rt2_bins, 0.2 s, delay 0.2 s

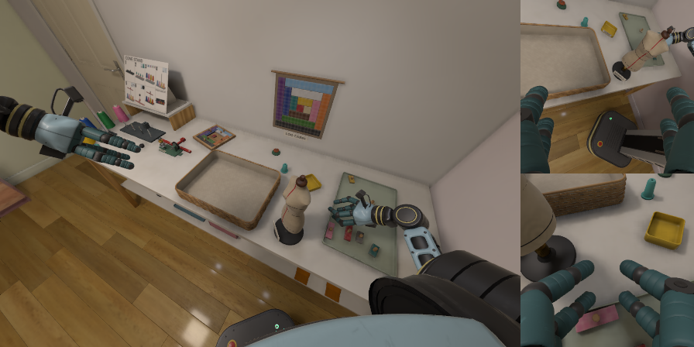R 374 -406 125, 68 37 -64, 48 -88 0, 24, tips 19 -20 131, 19 20 131, -19 20 131, -19 -20 131. L 522 175 435, 2 -74 -68, -82 -40 41, 112, tips 19 66 131, 19 -66 131, -19 -66 131, -19 66 131. Base. Camera 129 -25 699, 65 -21 -73, -31 -95 0

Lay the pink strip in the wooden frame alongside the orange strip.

0 126 129 115 128 128 128 201 128 128 128 128 128 128 128 128 128 128 128 128 128 128 128 128 128 128 0 128 128 128 128 128 128 128 128 128 128 128 128 128 128 128
